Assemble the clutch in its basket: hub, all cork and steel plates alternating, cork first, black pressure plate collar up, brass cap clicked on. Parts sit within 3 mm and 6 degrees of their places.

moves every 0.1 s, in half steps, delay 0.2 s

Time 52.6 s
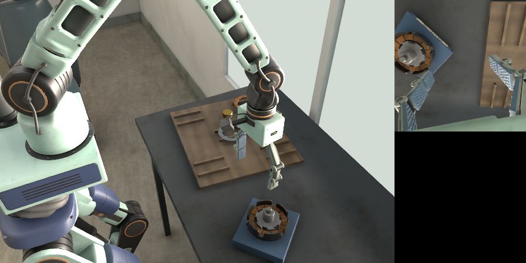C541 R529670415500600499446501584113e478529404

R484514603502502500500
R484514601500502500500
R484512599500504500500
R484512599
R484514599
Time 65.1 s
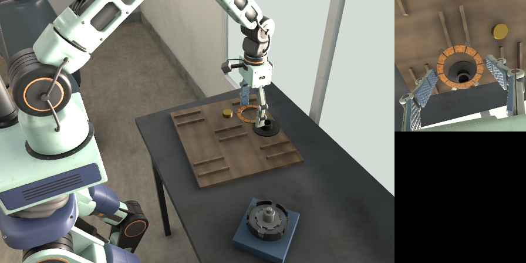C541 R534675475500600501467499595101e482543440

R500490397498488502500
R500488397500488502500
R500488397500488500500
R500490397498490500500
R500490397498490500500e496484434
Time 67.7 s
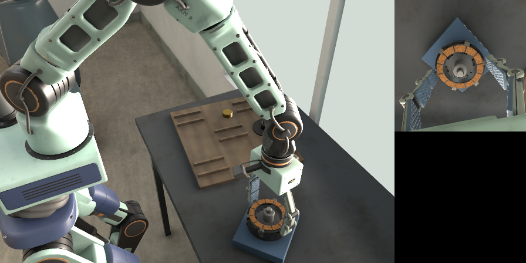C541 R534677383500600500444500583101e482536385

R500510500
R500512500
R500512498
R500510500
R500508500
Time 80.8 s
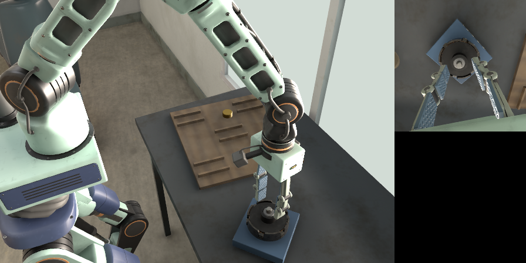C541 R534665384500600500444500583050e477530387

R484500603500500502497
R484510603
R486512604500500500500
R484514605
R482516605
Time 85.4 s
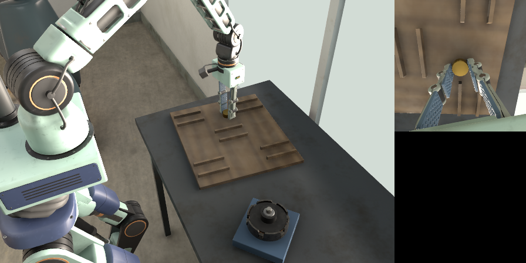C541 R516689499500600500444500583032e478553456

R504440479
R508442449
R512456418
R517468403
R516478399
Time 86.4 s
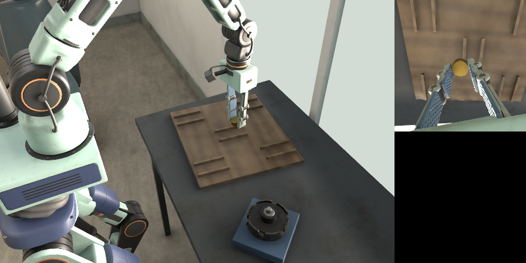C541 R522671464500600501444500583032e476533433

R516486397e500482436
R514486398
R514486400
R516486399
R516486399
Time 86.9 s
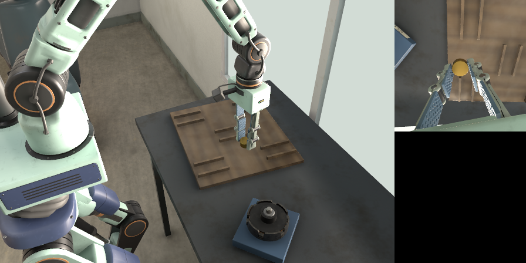C541 R526667436500600501444500583032e476528416

R516486397
R516486397
R516486399
R514488402
R513494410
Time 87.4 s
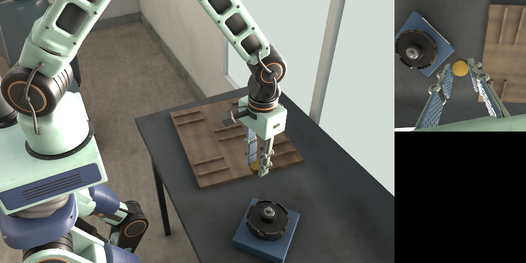C541 R530663408500600500444500583032e474526401

R513498420
R510506434
R508512451
R504516469
R502514486
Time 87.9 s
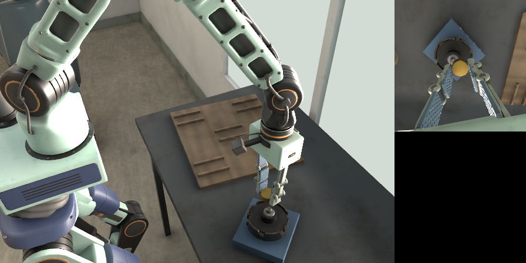C541 R533663386500600500444500583032e474528389

R502508496
hold
R500500500
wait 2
R500502500
R498504500
R500508500
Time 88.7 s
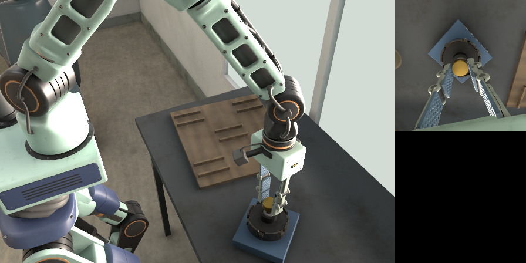C541 R534666383500600500444500583032e476530387

R500510500
R500512500
R500512500
R500510500
R500510498
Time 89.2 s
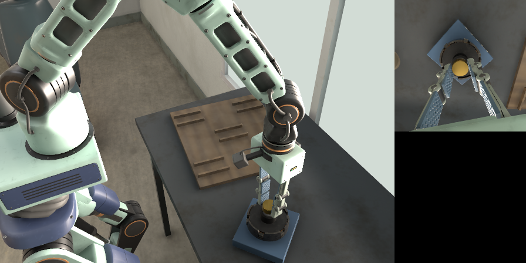C541 R534668383500600500444500583032e477531387

R500510498
R500510500
R500514500
R500520500
R500524500
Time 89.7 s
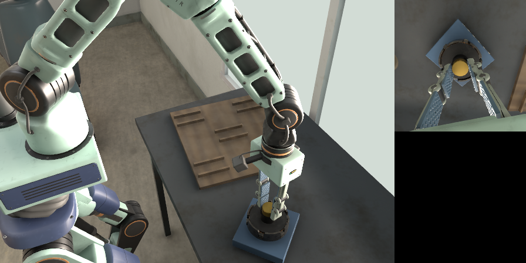C541 R534670383500600500444500583032e478532387

R500528500
R500526498
hold
hold
R498514498
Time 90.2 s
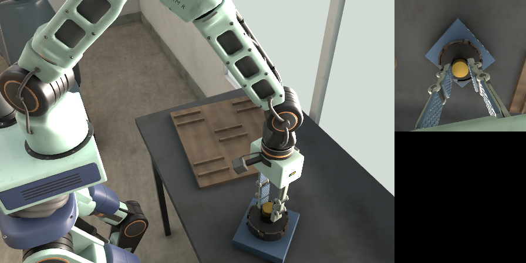C541 R534672383500600500444500583032e479533387

R498510498
R500504498
R500500498
hold
R500500498500500500510
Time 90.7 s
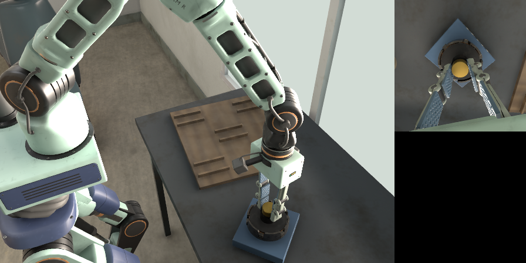C541 R534672383500600500444500583032e479533387

hold
hold
hold
R500498502
R500490502
R500480500
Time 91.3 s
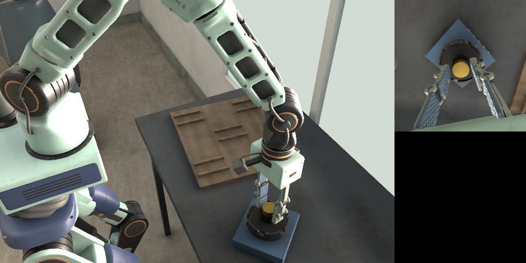C541 R534672383500600500444500583042e479533386

R498474500
R498476500
R500484500
R502496500500500500460
R502502500500500500460
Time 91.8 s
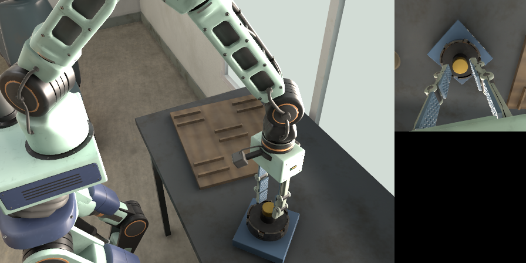C541 R533666383500600500444500583042e476530387

R500504500500500500460
R500502500500500500465
hold
hold
hold
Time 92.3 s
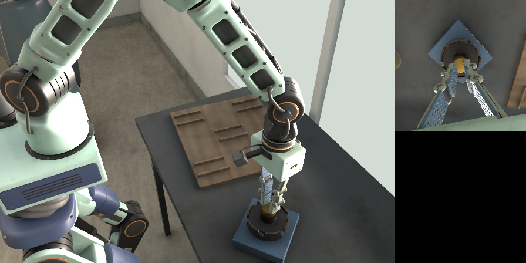C541 R534666383500600500444500583010e476530387

hold
hold
R500504500
R500508500
R500512500
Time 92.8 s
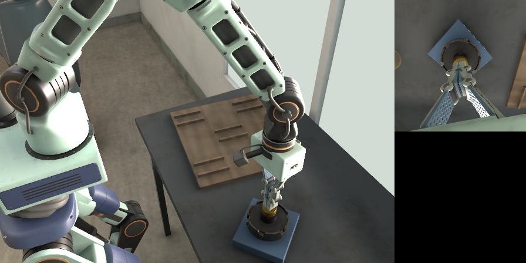C541 R534666383500600500444500583000e476530387

R500512500
R500510500
R500516500
R500520500
R500524500
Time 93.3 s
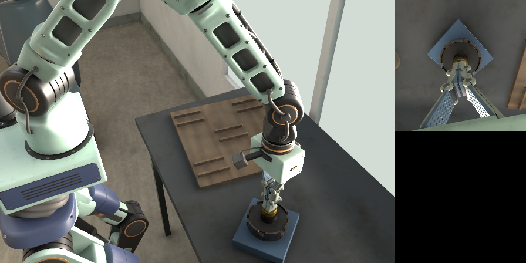C541 R534668383500600500444500583000e477531387

R500530500
R498534500
R498538500
R498540500
hold
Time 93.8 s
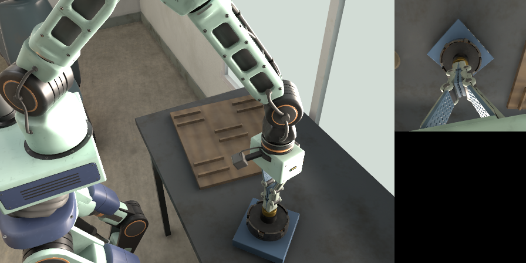C541 R534668383501600500444501583000e478531387

R500540500
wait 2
R500532500
R500520500
R500506500
R500494500
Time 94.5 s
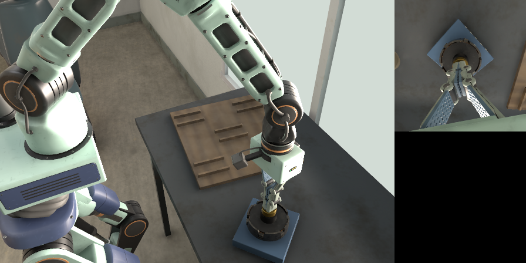C541 R534668383501600500444501583000e478531387

R500490500
R500490500500500500540
R500496500500500500540
R500498500500500500540
R500500500500500500532
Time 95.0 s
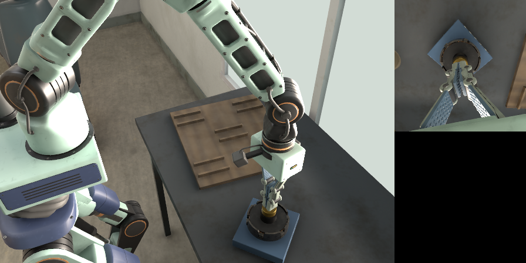C541 R534666383500600500444500583004e476530387

hold
hold
hold
R500504500
R500512500
R500516500
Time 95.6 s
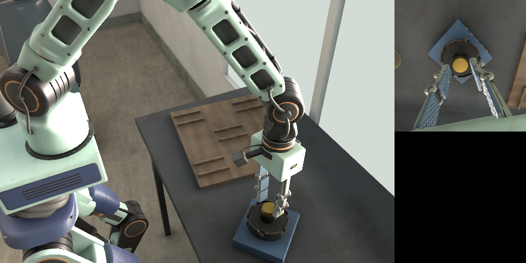C541 R534666383500600500444500583042e476530387

R500514500
R500510500
hold
hold
R500500500500500500487
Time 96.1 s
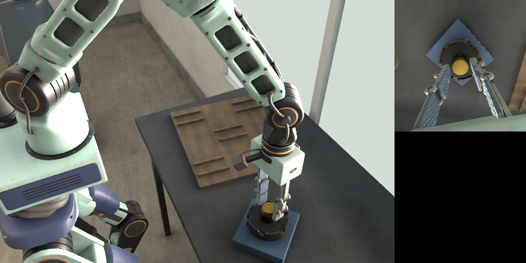C541 R534669383500600500444500583042e478532387

hold
hold
R500500498
hold
R500500498500500500495
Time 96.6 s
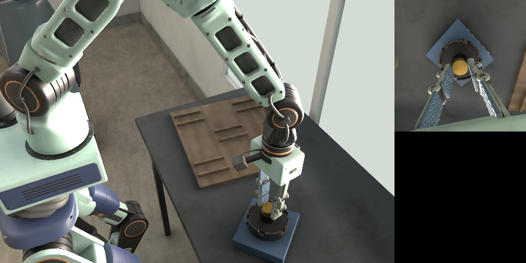C541 R534670383500600500444500583033e478532387

hold
hold
R500498498
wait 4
R500498498500500500523
hold
R500490500
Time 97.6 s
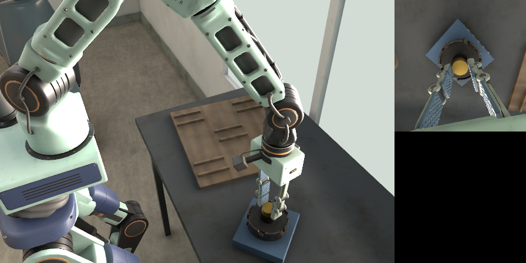C541 R534670383500600500444500583032e478532387

R500478502
R500458502
R498440500
R492424501
R484416504
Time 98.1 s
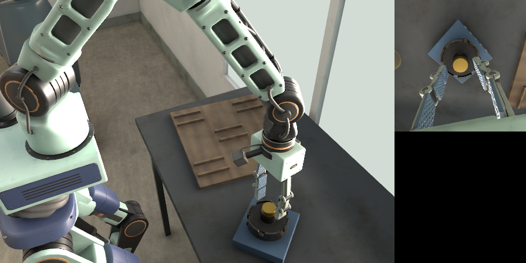C541 R534665383500600500444500583056e475529387

R474420505
R466432504
R466448504
R472460505
R482474504
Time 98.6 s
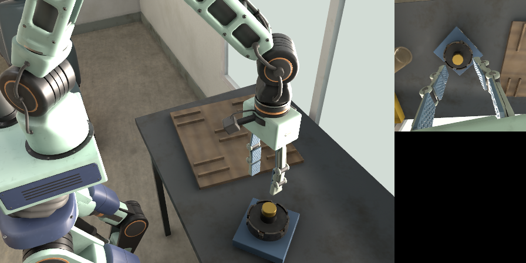C541 R528644384501600500444501583056e461518391

R490484501
hold
R498498500
hold
hold
